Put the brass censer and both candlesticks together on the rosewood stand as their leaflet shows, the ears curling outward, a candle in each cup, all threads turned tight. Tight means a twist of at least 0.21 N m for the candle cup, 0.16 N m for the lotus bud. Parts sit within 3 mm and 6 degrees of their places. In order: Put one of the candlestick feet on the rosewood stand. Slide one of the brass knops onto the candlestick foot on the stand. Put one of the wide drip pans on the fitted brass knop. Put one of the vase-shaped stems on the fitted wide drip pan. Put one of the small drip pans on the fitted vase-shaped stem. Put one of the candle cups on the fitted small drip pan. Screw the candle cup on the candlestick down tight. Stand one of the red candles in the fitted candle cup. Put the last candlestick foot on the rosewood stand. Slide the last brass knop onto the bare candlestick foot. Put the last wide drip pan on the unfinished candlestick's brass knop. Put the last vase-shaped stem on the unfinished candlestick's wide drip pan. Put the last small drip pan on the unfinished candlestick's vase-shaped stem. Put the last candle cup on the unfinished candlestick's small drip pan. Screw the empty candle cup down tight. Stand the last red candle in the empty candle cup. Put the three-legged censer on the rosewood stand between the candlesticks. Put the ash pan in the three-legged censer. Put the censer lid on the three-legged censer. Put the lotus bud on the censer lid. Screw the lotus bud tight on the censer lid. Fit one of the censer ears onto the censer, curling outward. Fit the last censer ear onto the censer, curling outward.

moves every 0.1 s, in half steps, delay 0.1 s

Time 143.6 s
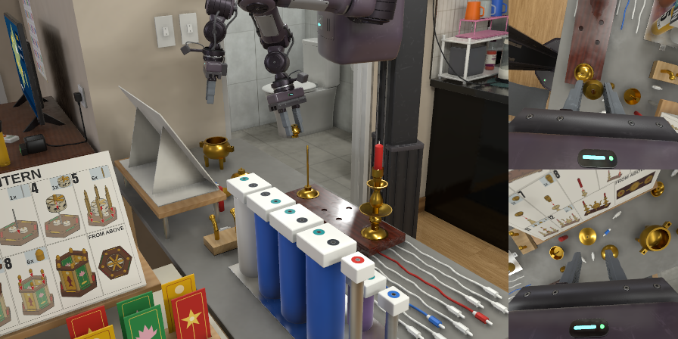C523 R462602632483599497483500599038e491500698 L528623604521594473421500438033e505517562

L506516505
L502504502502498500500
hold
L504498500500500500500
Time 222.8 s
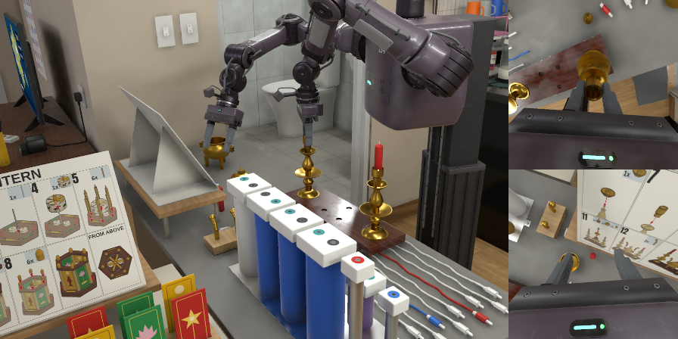C523 R466631600471587460419500558068e532557686 L536631603500600500505500600028e546520539

L502502498500608500500e496504502
L502502498500608500500e496506502
L502502500500608500500e496506502
L502502500500608500500e500500506
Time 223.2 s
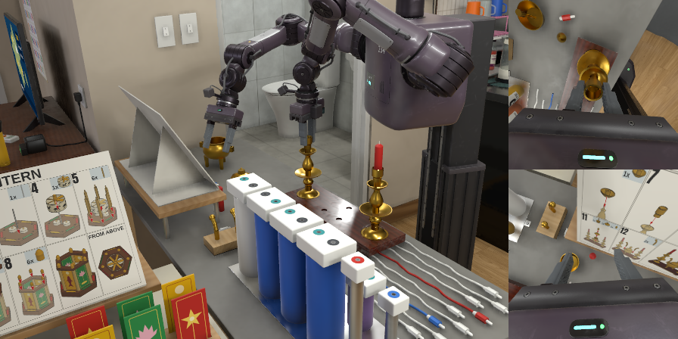C523 R466631600471587460419500558068e532557686 L536631603500600500577500564028e546519540

L502502500500608500500e500502504
L502502500500608500500e496508500
L502502500500608500500e498504502
L502502500500608500500e498502502
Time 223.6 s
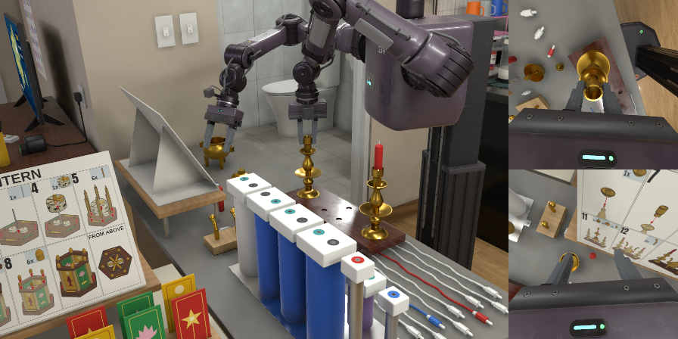C523 R466631600471587460419500558068e532557686 L536631603500600500599500488028e547519540

L502502500500608500500e494506500
L502502500500608500500e498504502
L502502500500608500500e498504502
L502502500500608500510e500500502
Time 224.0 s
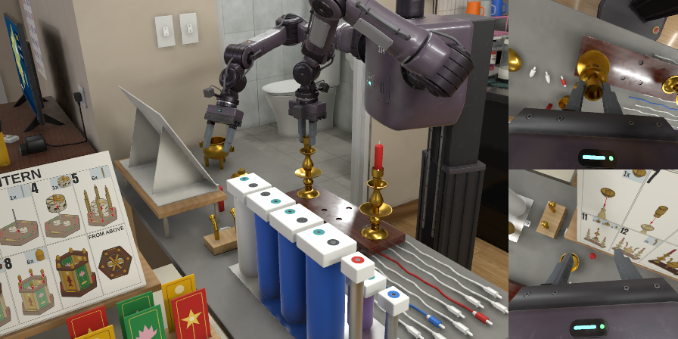C523 R466631600471587460419500558068e532557686 L536631603500600500558500419028e547519540

L502502500500608500500e498502502
L504502500500600500500e498502502
L504502498500562500500
L502500498500522500500
